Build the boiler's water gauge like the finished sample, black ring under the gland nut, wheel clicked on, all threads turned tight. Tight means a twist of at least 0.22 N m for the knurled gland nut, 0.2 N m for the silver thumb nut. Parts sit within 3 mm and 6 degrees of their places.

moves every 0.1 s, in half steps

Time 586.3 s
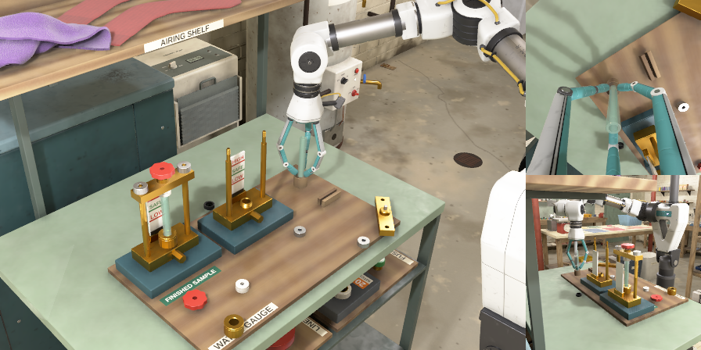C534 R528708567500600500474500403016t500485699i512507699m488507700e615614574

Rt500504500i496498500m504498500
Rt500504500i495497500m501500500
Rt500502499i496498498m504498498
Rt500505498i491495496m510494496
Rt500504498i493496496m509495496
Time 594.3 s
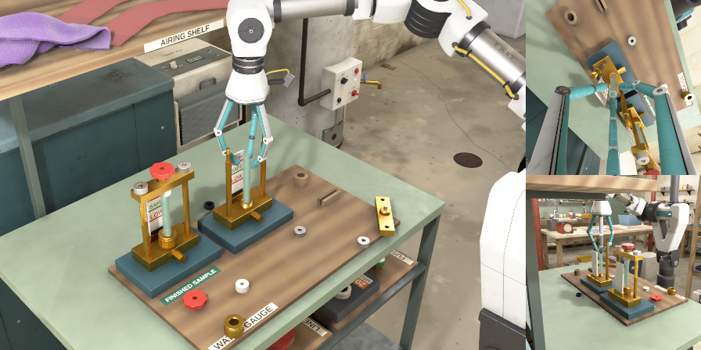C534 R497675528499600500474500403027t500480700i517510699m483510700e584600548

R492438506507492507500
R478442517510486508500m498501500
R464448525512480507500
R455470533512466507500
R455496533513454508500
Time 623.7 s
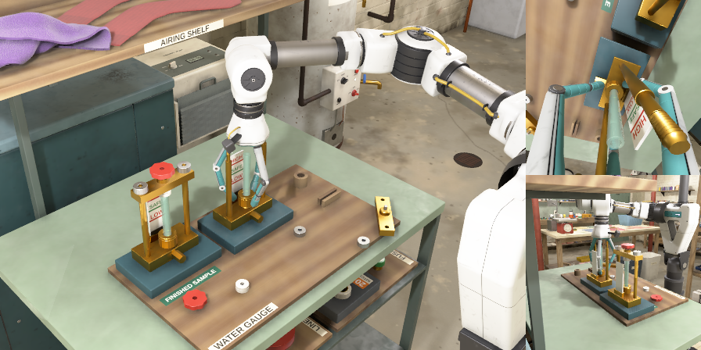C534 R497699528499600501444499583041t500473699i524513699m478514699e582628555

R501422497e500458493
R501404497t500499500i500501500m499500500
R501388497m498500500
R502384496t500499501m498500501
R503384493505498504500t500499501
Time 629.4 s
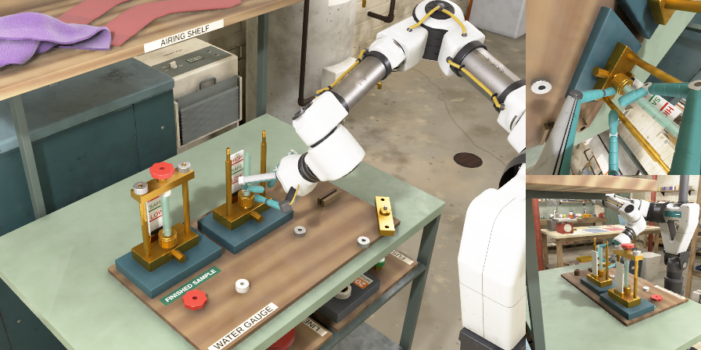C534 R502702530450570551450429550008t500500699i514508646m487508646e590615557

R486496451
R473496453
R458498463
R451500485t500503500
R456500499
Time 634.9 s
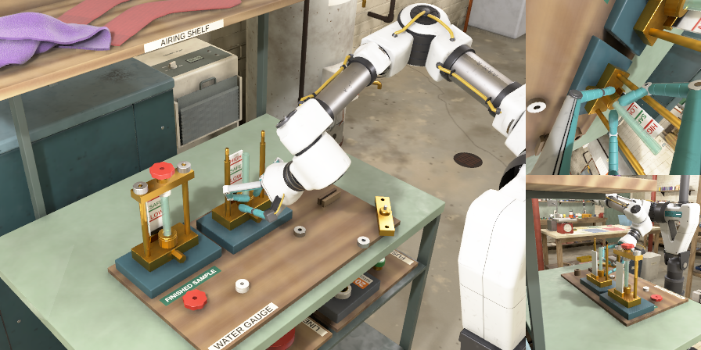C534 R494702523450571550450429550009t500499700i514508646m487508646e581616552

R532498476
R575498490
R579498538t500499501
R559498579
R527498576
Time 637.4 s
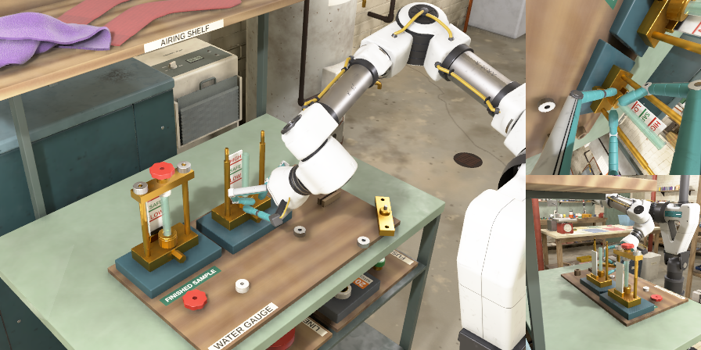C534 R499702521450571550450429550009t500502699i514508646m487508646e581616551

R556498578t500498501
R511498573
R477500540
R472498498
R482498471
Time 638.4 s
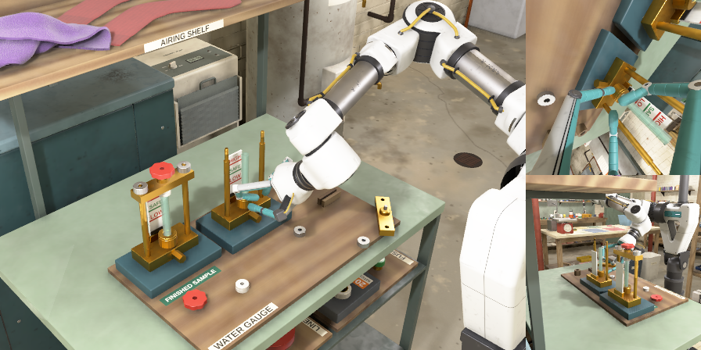C534 R498702523450571550450430550010t500497700i514508646m487508646e583615552

R456498499t500504499
R463500492
R483500478t500506499
R532498476
R575496490t500501500
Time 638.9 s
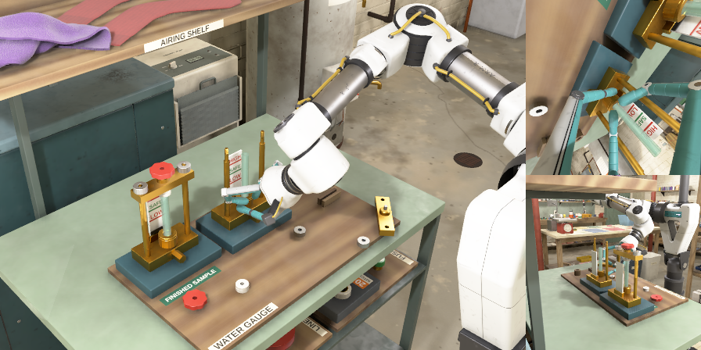C534 R495702521450571550450429550010t500502699i514508646m487508646e579616550

R579496538t500498500
R555498576
R508498572
R477498540
R473498496
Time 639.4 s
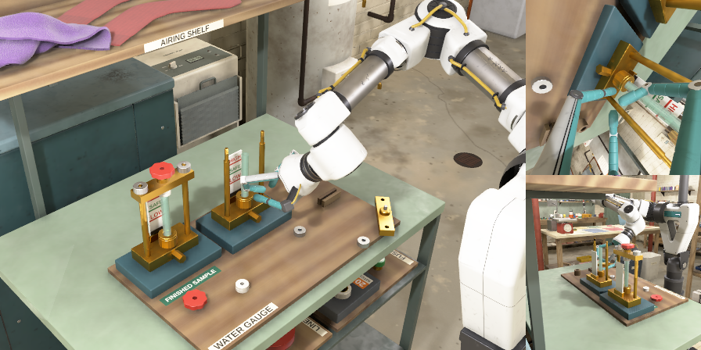C534 R502702531450571550450429550008t500500699i514508646m487508646e591615557

R485498471
R493498461
R488498455
R472498456
R459498465
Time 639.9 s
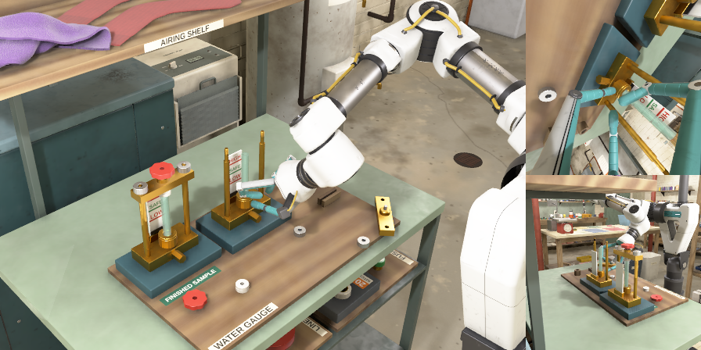C534 R500702525450571550450429550009t500498700i514508646m487508646e585615554

R454500486
R456500499
R464500490t500504499
R483500478t500505499
R532498476
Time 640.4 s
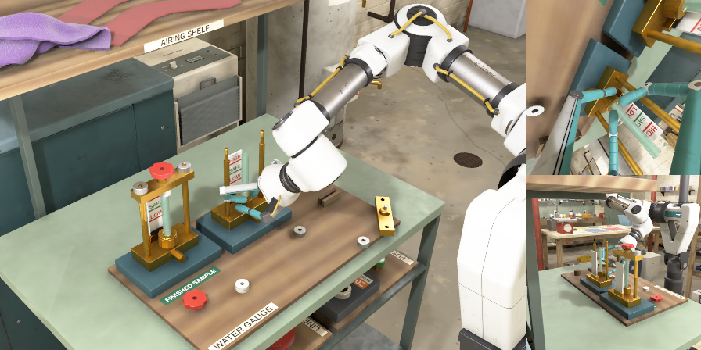C534 R493702522450571550450429550009t500501699i514508646m487508646e580616550

R574496491t500501500
R579496538t500499500
R555498576
R510498571t500499500
R477498540
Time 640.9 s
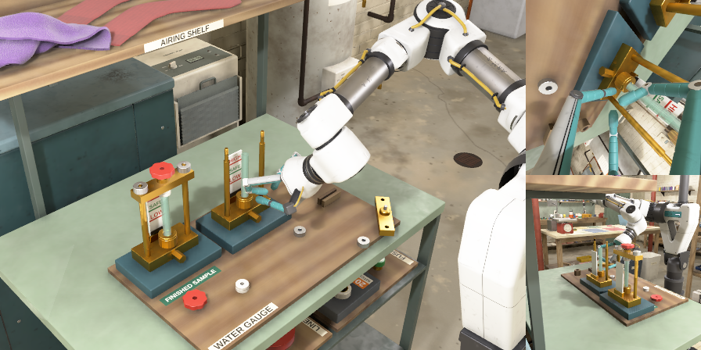C534 R503702530450571550451429550008t500501699i514508646m487508646e590615557

R473498499
R484498472
R492498460
R488498455
R474498455
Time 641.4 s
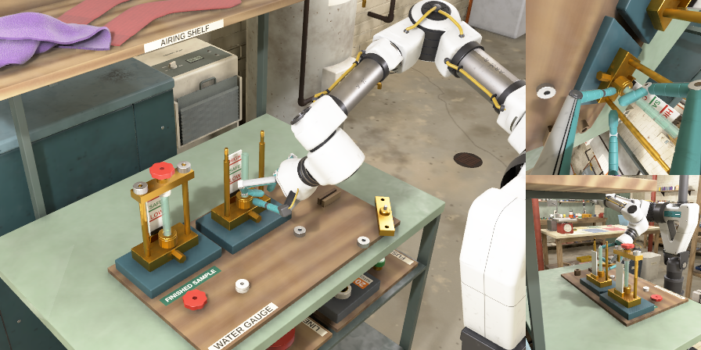C534 R502702527451571550450429550009t500499700i514508646m487508646e587615555

R460498467
R454500486
R454498497
R463500492
R483500478t500504499
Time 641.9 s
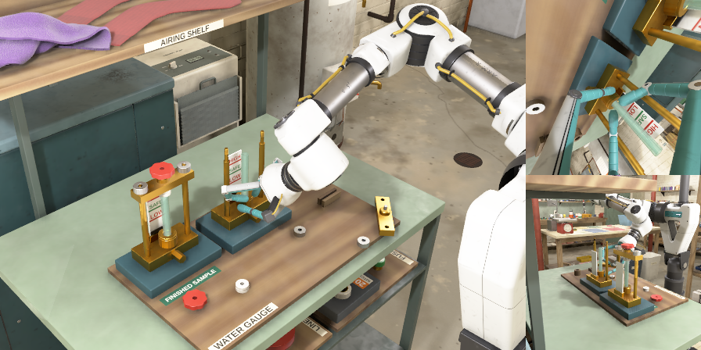C534 R493702523450571550450429550009t500499700i514508646m487508646e581616551

R532498476t500504499
R575496490t500501500
R579496538t500499500
R557498577
R527498576
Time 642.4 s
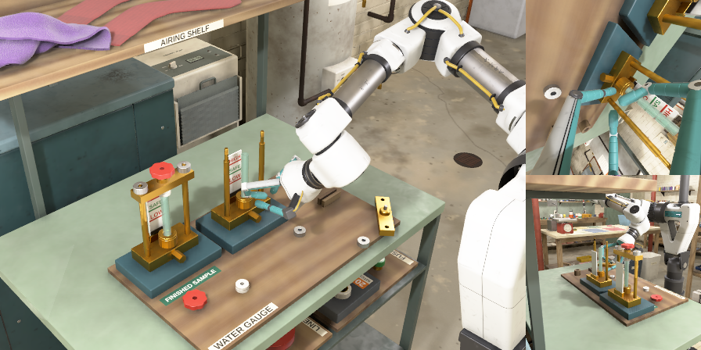C534 R504702528450570550451429550008t500500699i514508646m487508646e588615555

R510498546
R503498515
hold
hold
hold
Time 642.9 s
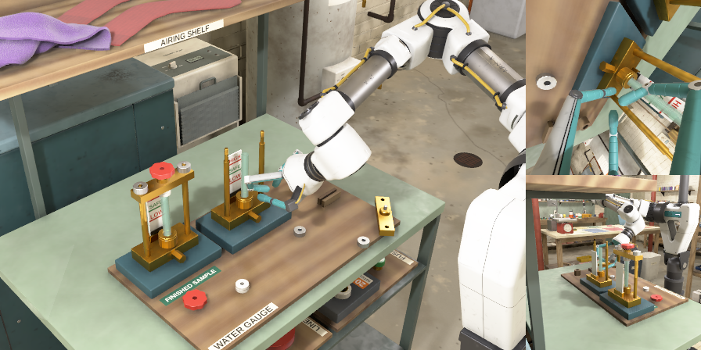C534 R505702532450571550450429550008t500500699i514508646m487508646e593615558

hold
R479498495
R464498490
R466498479
R483498468
R493498461
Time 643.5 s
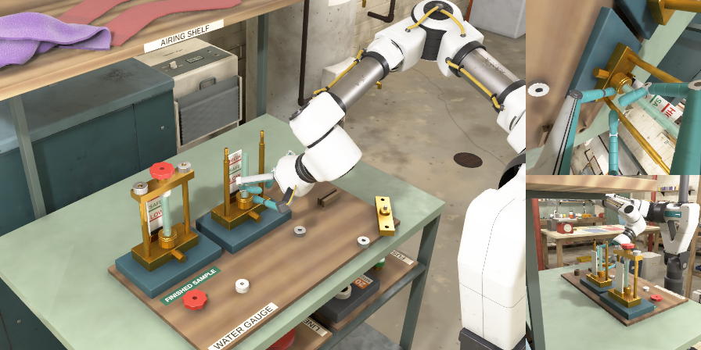C534 R501702530451571551450429550008t500500699i514508646m487508646e589615556

R487498453
R472498456
R459498465
R452500487
R454498500t500503500
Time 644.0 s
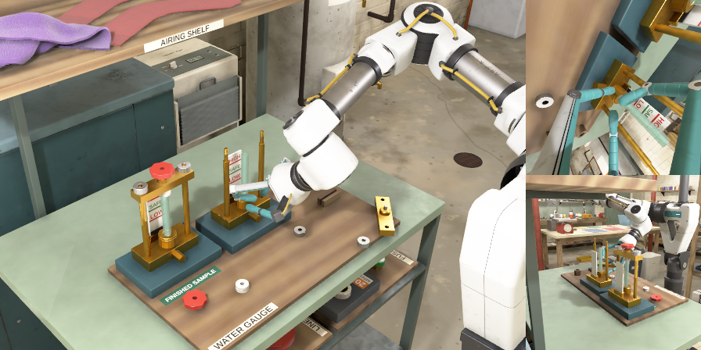C534 R497702523450571550450430550010t500497700i514508646m487508646e582616552

R463500492t500505500
R484498477
R532498476t500504499
R575496490t500500499e535482520
R579496538t500499500
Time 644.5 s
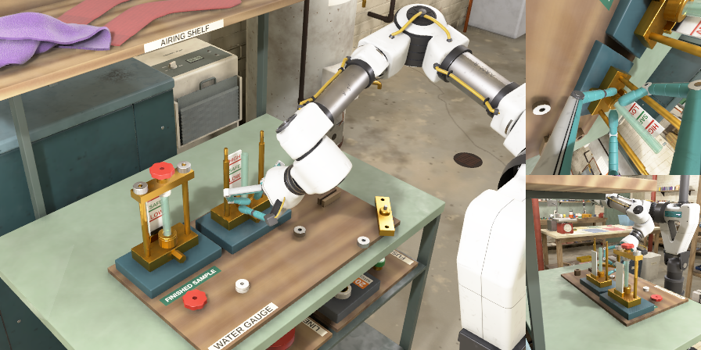C534 R497702521450571550450429550009t500502699i514508646m487508646e581616551

R559498579t500498500
R529498575
R511498548
R503498515
hold
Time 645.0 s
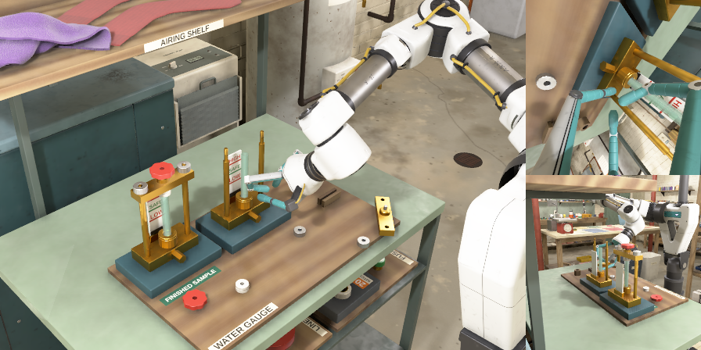C534 R505702532450571550450429550008t500500699i514508646m487508646e593614558

hold
hold
R484498499
R471498500
R471498500
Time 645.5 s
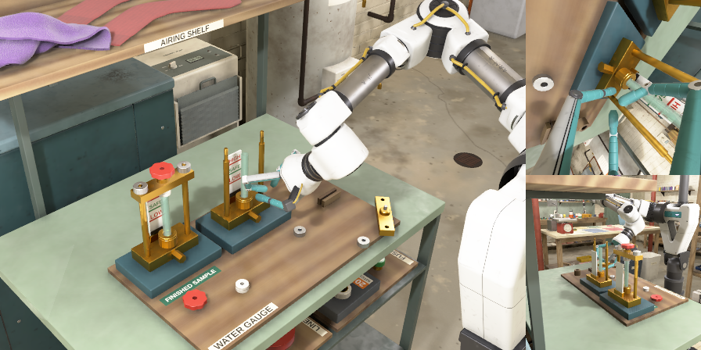C534 R503702532450571550450429550008t500500699i514508646m487508646e591614557

R480498499
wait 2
R501498497
hold
R499498496
R499498491
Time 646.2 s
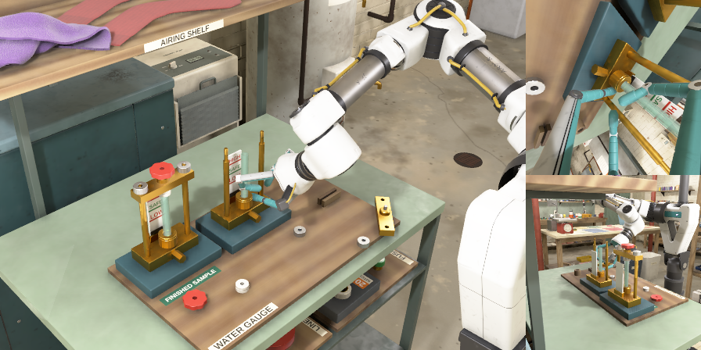C534 R500702532450571550450429550008t500500699i514508646m487508646e590615557

R497498485
R498498482
R502498482
R504498481
R504498478
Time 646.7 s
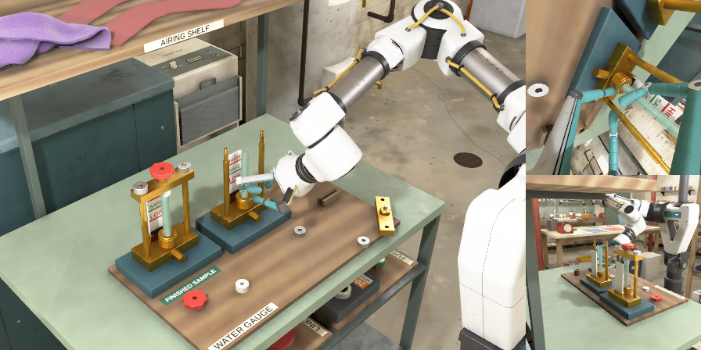C534 R501702530450571550451429550008t500500699i514508646m487508646e589615556

R501496477
R498496475
R496498476
R493498476
R490498478
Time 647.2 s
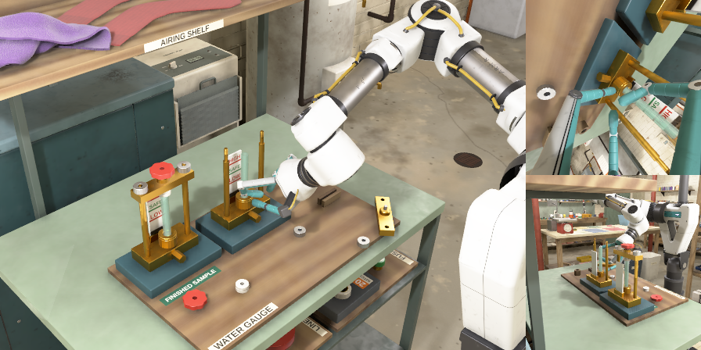C534 R501702527450571550450429550009t500499700i514508646m487508646e587615554

R489498481t500501500
R487498485
R487498485t500502500
R485498486t500503500
R484498487
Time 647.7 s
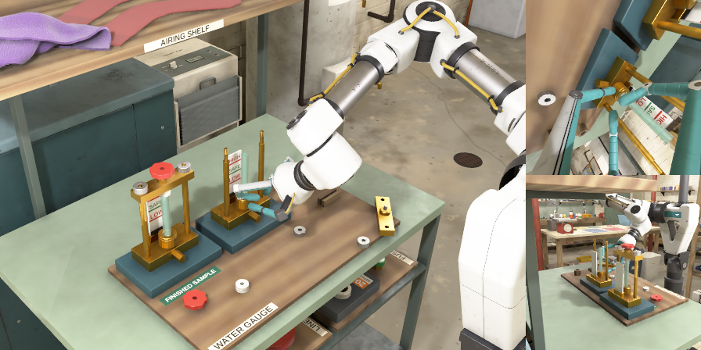C534 R499702524450571550450429550009t500498701i514508646m487508646e584615553

R483498490
R484498494t500504499
R483498497t500504498
R483498500
R481498501t500505498
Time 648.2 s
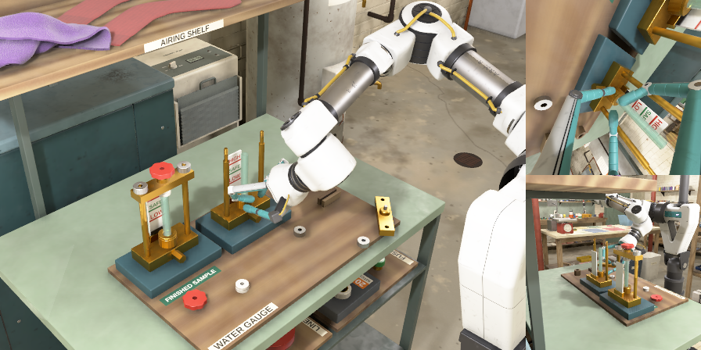C534 R497702522450571550450430550009t500498700i514508646m487508646e582615551

R481498504
R480498506
R480498509t500506498
R481500511
R488498511
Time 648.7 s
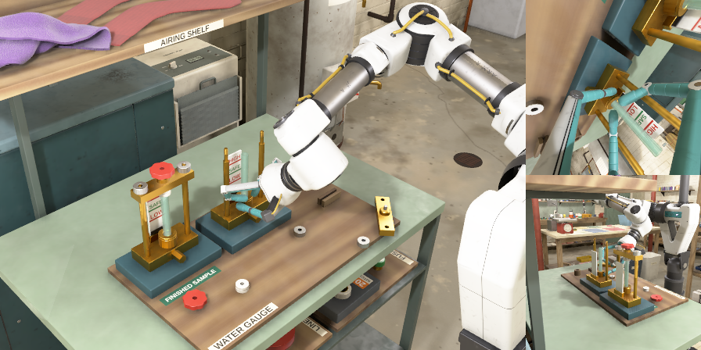C534 R493702523450571550450429550009t500501699i514508646m487508646e581616551

hold
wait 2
Rt500501499
Rt500501500
R501498494
R498498479t500501500
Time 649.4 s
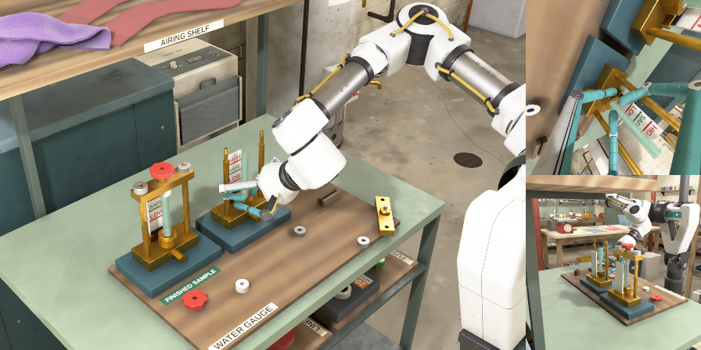C534 R493702523450571550450429550010t500502699i514508646m487508646e581616551

R511498470t500500499
R551498475t500499500
R578498505t500498501
R575498553t500498501
R544498582
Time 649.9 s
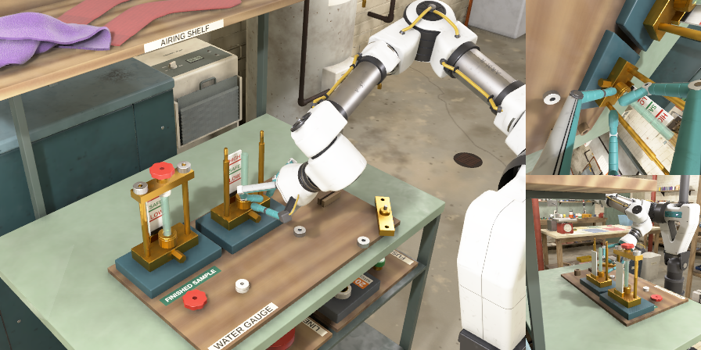C534 R502702525450570550450429550008t500500700i514508646m487508646e585615553

R504498570
R479498541
R477498513
hold
hold
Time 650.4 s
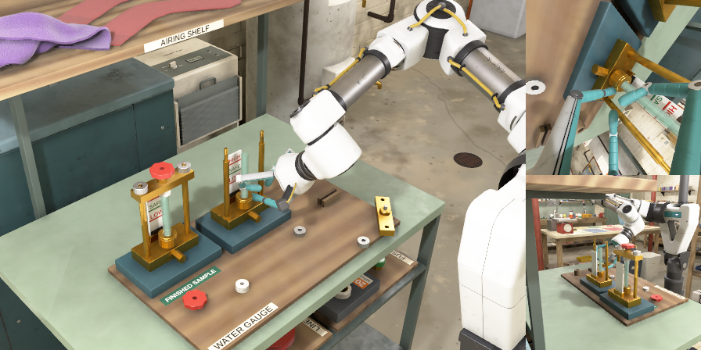C534 R500702532450571550450429550008t500500700i514508646m487508646e590615557

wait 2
R499498496
R497498492
R495498486
R496498483
R500498483
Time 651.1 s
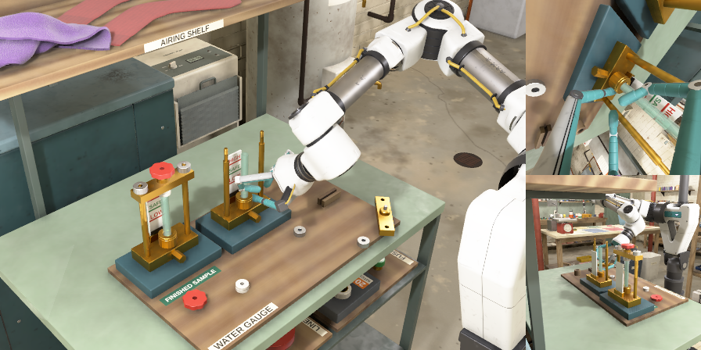C534 R500702531450571550450429550008t500501699i514508646m487508646e589615556

R504498481
R504498478
R502496474
R501496473
R498496472t500498501
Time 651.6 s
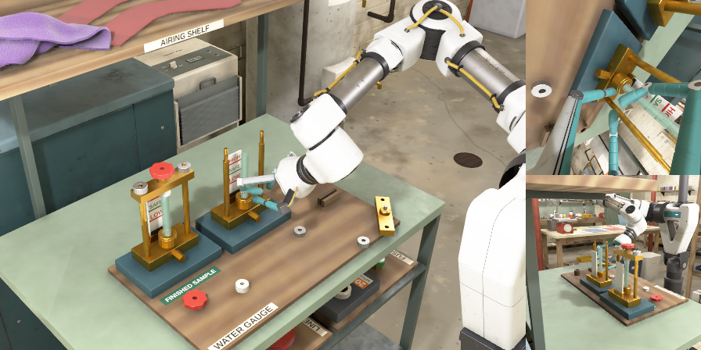C534 R501702530451571551451429550009t500501699i514508646m487508646e588615555

R494496470
R499498496500500500500t500497501
R501496497500498500500
R499496498t500496501
hold
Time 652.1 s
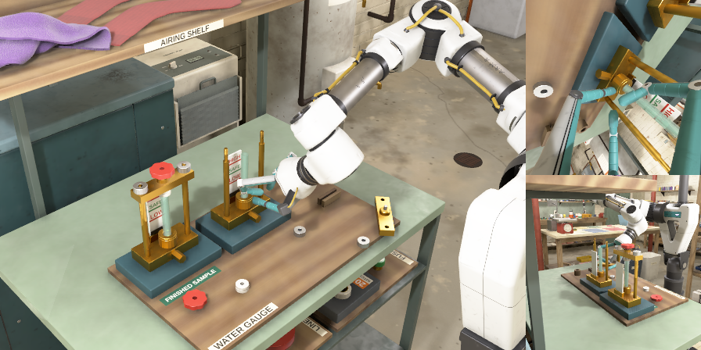C534 R501702529451570551450429550009t500499700i514508646m487508646e587615555

hold
hold
R519496496498498501500
R539492493
R554480483499498498500t500501500
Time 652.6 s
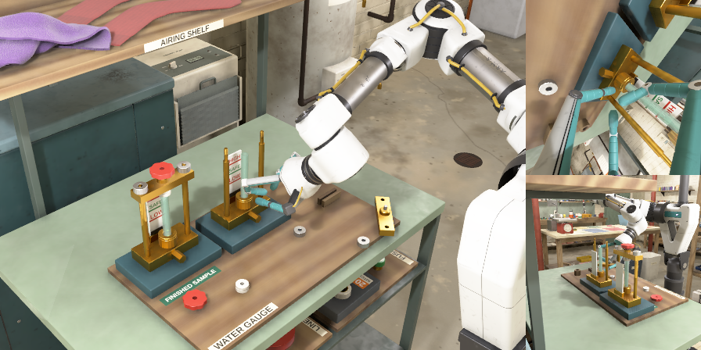C534 R505702529450571550450429550009t500498700i514508646m487508646e590614556

R556464469497500495500t500502499
R544438458489500488500
R529416451481500479500
R516398453473500475500
R507392454470500470500
